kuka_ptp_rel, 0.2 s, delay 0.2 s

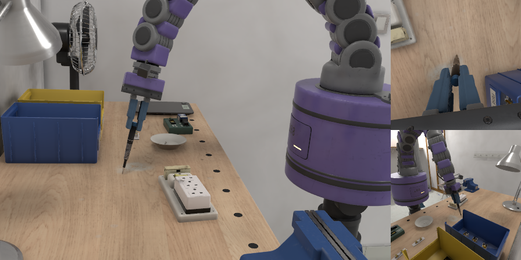R joints 15 15 -14 24 59 12 45, 599 32 124, 20 22 -95, 98 5 22, 14. Torso joints 201. Base. Camera 617 1091 443, -15 -94 -29, -99 14 6

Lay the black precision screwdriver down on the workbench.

PTP_REL {A1 4.60, A2 3.02, A3 1.04, A4 -4.07, A5 -5.86, A6 4.23, A7 5.13}
GRIP(13.6)
